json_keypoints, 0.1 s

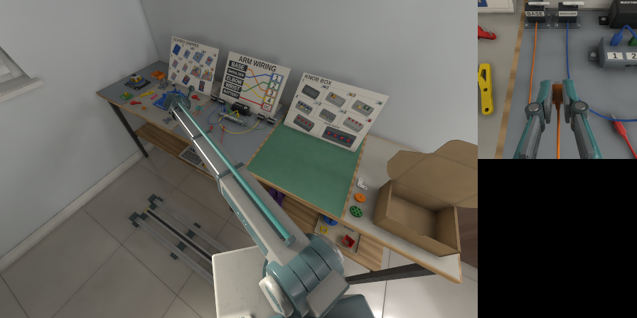R 957 218 890, 59 -49 -64, -64 -77 0, 12. Base. Camera 28 156 1561, 60 -11 -79, -19 -98 0
{"arm": {"points": [886.4, 277.2, 966.1, 967.6, 230.3, 889.6, 947.3, 205.9, 889.5]}, "base": [0.0, 0.0, 0.000]}

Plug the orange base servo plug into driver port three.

{"arm": {"points": [900.0, 250.4, 1022.7, 964.0, 210.0, 929.1, 951.1, 194.7, 928.9]}, "base": [0.1, 0.1, 0.000]}
